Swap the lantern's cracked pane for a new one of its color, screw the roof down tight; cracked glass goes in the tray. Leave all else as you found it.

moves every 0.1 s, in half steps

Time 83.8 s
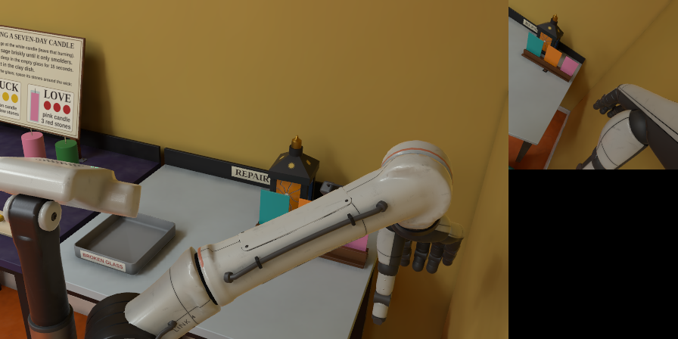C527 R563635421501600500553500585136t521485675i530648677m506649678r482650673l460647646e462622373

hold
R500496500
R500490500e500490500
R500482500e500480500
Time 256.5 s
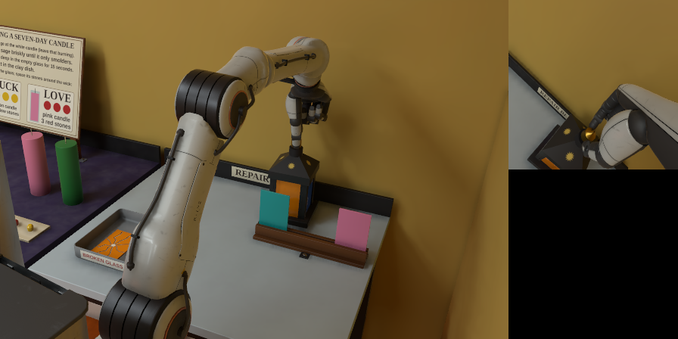C527 R536638577501600499518500598013t519543676i522591677m509564589r486561579l468560572e484570452

R499498497501446503500
R502498496501444503500
R502496496503442503500i501498500
R500498496501436503500
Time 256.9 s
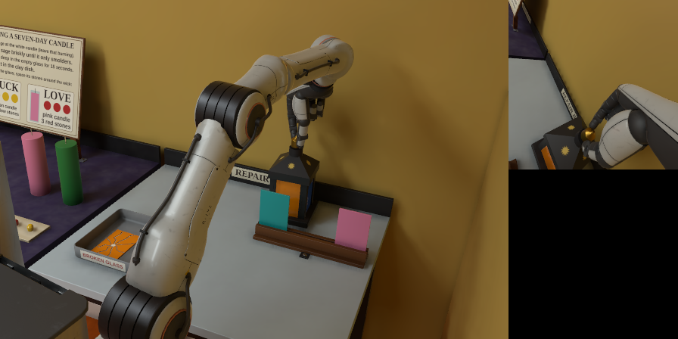C527 R536638577501600500475500597013t519543676i522591677m509564589r486561579l468560572e492577458

R499498497501440503500
R499498497500450504500
R502498496498458504500i500498500
R500500496499466502500
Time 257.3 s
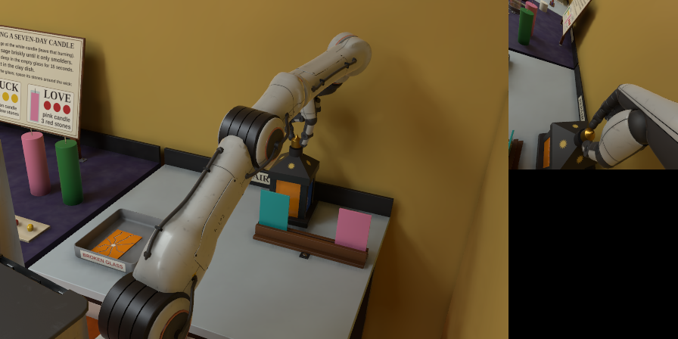C527 R536637577501600500444500583013t519543676i522591677m509564589r486561579l468560572e501591468

R500500496499482502500i500497499
R498498495
hold
hold
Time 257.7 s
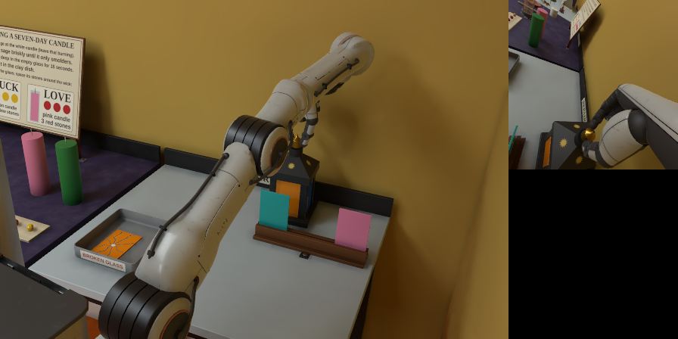C527 R536638577500600500438500579013t519543676i522590677m509564589r486561579l468560572e503597471

Rt502503500i499502500m499498516r501496515l502496513
R501500494t502504500i499503501
Rt502504500r500498511
Rt501501500i500499500
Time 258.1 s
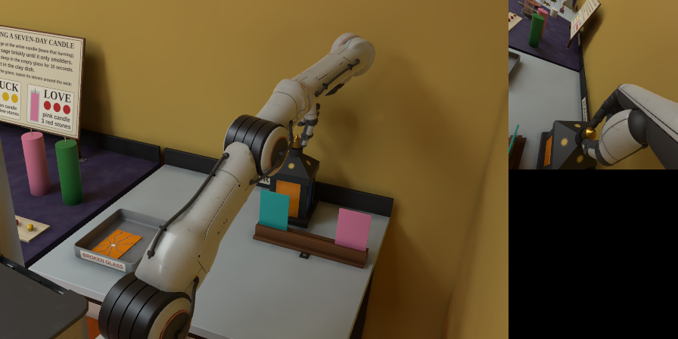C527 R536638577500600500438500579010t521546676i521594678m509561605r486557594l470556585e503597471

Rt501506498i501492498m500501498r499501498l500500498
R498498499500502500500t502511497i502487497m500500495r500500496l501500496
R499498497500504500500t502513496i502487496r500500496l501501496
R497496497500508500500t501513496i501487496m500500495r500500496l501501496
R499496497500522500500i501488497m500500496r500500496l501501497
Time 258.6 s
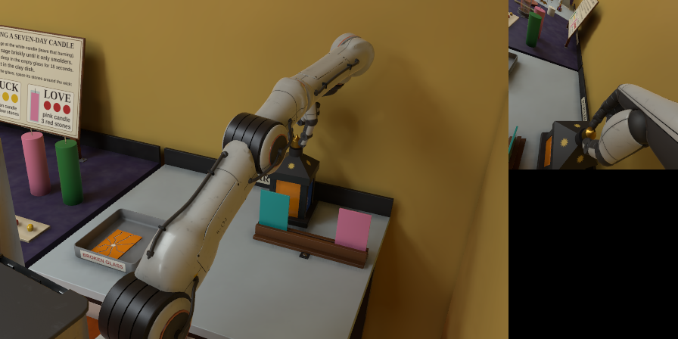C527 R536638577500600499441500581007t521547676i522591677m509562599r486557589l470557580e502595470

R499496497500536500500m500500496r500501496l501501497
R499498497503546499500m500500496r500501496l500501497
R499498497503554499500t503513497m500500496r500501496l500501497
R499498497501560498500m500500496r500501496l500501497
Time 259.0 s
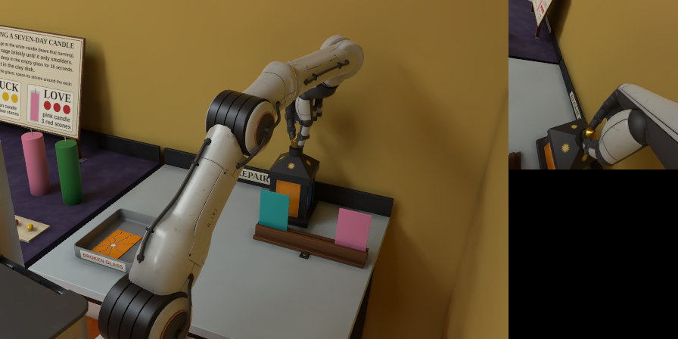C527 R536638577499600500470500596008t520547676i522591678m509562594r486558584l470558576e495580460

R498498499501562498500m500501496r499501496l500501497
R498498499501560498500
R498498499502554496500t502513496m500502498r499502498l500501498
R500500500500552496500
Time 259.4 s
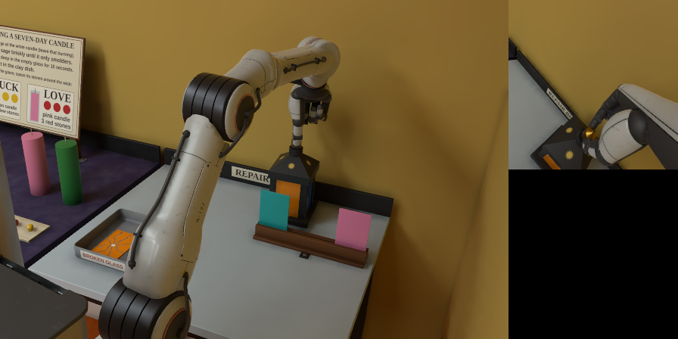C527 R536638577498600500510500599008t521547676i522591677m509563590r486559580l469559573e486571453

R501500498499550497500
R501500498499548497500
R501500498499548497500
R501500498499550497500
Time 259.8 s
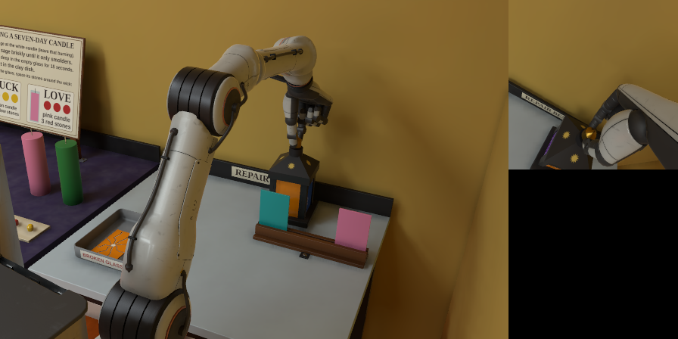C527 R535638577498600500551500586009t521547676i522590677m509564589r485560580l469560572e481569452

R501500498499552497500
R501500498497558497500
R501500498497570497500
R500500500497578497500
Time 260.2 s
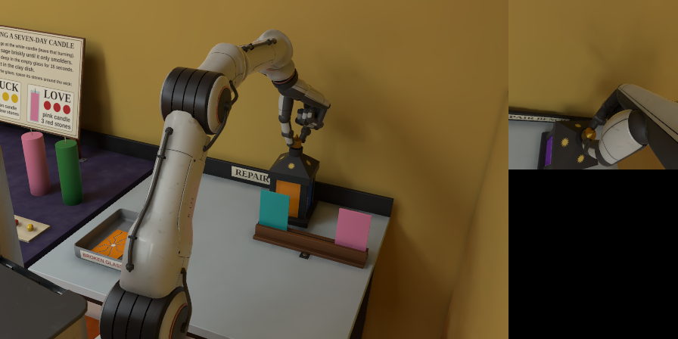C527 R535638577499600501579500561009t521547676i522590677m509564589r485560580l469560572e477571456

R500500500496580498500
R501500498496576498500
R501500498496566498500
R501500498496556498500
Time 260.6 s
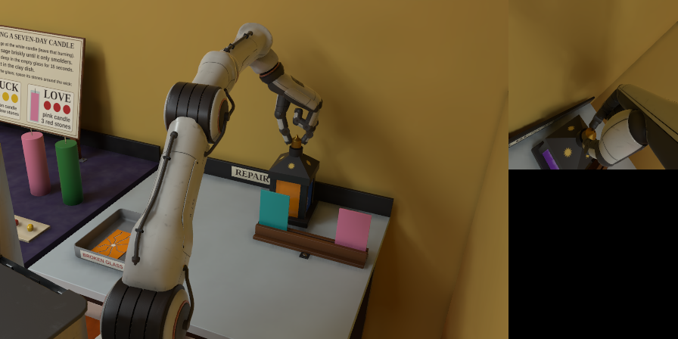C527 R535638578500600501600500501009t520546676i522590677m509564589r485560580l469560572e476583471

R501500498497540501500
R501500498497520501500
Rt505514496r500501499
hold
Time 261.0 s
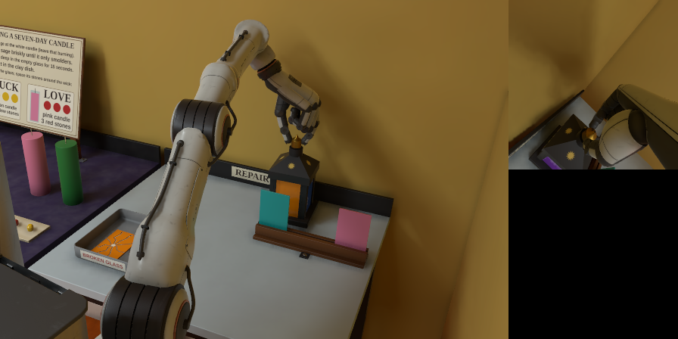C527 R535638578501600501598500482009t519547676i522590677m509564589r485560580l469560572e477592479

hold
Rt502508498i501494498
R502500496500498500500t499501500i500499500
R502500496500494500500t499499500i500501500r500499500
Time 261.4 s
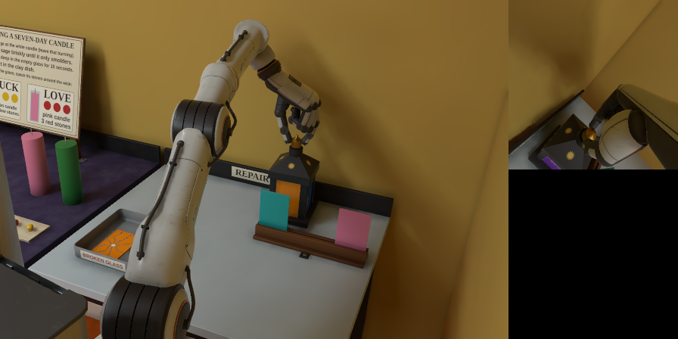C527 R535638578501600500598499482009t520546676i522590677m509564589r486561579l469560572e477592479

R502498496499486502500t500499500i500502500
R502500496499468502500t500498500i500502500
R501498494502450501500r500501500
R501496494502434501500i500499500
